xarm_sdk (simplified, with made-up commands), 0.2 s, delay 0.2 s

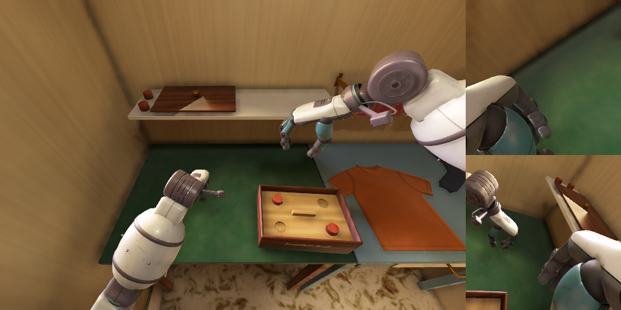R 570 -197 322, 0 1 -100, 52 85 1, 50, tips 21 22 153, 30 93 155, 6 93 155. L 580 117 50, 1 1 -100, -100 -5 -1, 17, tips 21 -39 153, 30 -76 154, 6 -77 154. Base. Head 0 46. Camera 187 0 682, 70 0 -72, 0 -100 0
right.set_servo_cartesian([570.2, -196.7, 322.5, 179.5, -0.4, 148.5])
right.set_gripper_position(360)
right.move_thumb(21.0, 22.4, 153.3)
right.move_index(30.1, 93.2, 155.1)
right.move_middle(5.5, 93.2, 155.0)
left.set_servo_cartesian([579.8, 116.6, 50.1, -179.3, 0.4, -87.1])
left.set_gripper_position(120)
left.move_thumb(21.3, -39.3, 153.2)
left.move_index(29.9, -76.4, 154.3)
left.move_middle(5.8, -76.7, 154.4)
base.move(0.0, 0.0, 0.0)
head.move(-0.1, 45.7)

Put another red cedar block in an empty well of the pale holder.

right.set_servo_cartesian([596.4, -119.8, 375.7, 179.4, -0.1, 139.3])
right.set_gripper_position(362)
right.move_thumb(21.1, 22.1, 153.3)
right.move_index(30.0, 93.3, 155.1)
right.move_middle(5.6, 93.3, 155.0)
left.set_servo_cartesian([580.2, 116.9, 50.3, -179.2, 0.3, -87.1])
left.set_gripper_position(122)
left.move_thumb(21.3, -39.3, 153.3)
left.move_index(29.9, -76.2, 154.6)
left.move_middle(5.8, -76.6, 154.7)
